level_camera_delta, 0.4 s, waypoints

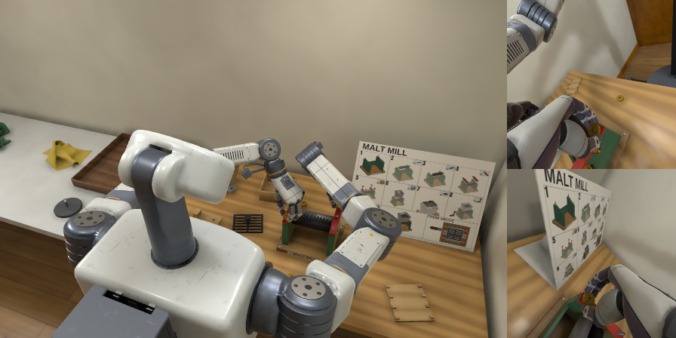R 252 905 917, 0 100 1, 99 0 -16, 17, tips 15 30 124, 24 63 125, 6 63 125, -10 43 56, -22 42 51. L 76 905 877, 0 100 -1, -65 1 76, 17, tips 15 -31 124, 23 -63 125, 6 -63 126, -10 -43 56, -22 -41 51. Base. Camera 1780, -2 63 78, 100 3 0

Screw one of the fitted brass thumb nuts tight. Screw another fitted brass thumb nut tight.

R500499500500505500485t503520494i499493498m500490496r499499500l501499501 L500499499500505500485t500482494i499510497m500509497r500500500l500500500 B500500500
